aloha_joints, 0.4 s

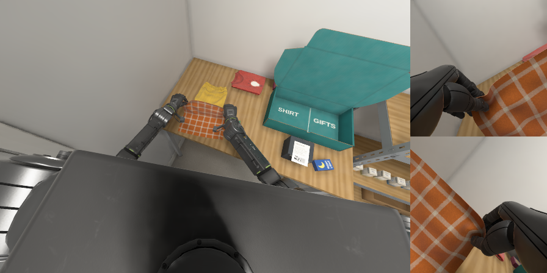R joints 13 9 -42 83 -40 -34 62, 555 -21 906, 50 8 -86, 85 15 51, 0, tips 13 39 102, 17 48 105, 3 45 104, -11 42 102, -24 43 91. L joints 4 25 -21 88 3 -14 35, 568 203 920, 52 -23 -82, -84 3 -54, 0, tips 13 -34 106, 18 -42 105, 7 -40 107, -10 -38 102, -23 -40 92. Torso joints 891. Base. Camera 112 12 1537, 40 7 -91, 18 -98 0
[0.075, 0.444, -0.363, 1.529, 0.047, -0.236, 0.611, 0.00, 0.013, -0.034, 0.106, 0.018, -0.042, 0.105, 0.007, -0.040, 0.107, -0.010, -0.038, 0.102, -0.023, -0.040, 0.092, 0.220, 0.165, -0.738, 1.446, -0.695, -0.602, 1.083, 0.00, 0.013, 0.039, 0.102, 0.017, 0.048, 0.105, 0.003, 0.045, 0.104, -0.011, 0.042, 0.102, -0.024, 0.043, 0.091, 0.891, 0.000, 0.000, 0.000]

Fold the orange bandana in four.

[0.031, 0.399, -0.329, 1.462, 0.001, -0.123, 0.587, 0.00, 0.015, -0.061, 0.095, 0.017, -0.029, 0.100, 0.005, -0.032, 0.102, -0.010, -0.038, 0.102, -0.023, -0.040, 0.092, 0.167, 0.121, -0.693, 1.372, -0.883, -0.511, 1.203, 0.00, 0.015, 0.051, 0.096, 0.017, 0.036, 0.101, 0.004, 0.041, 0.102, -0.011, 0.042, 0.102, -0.023, 0.043, 0.091, 0.891, 0.000, 0.000, 0.000]
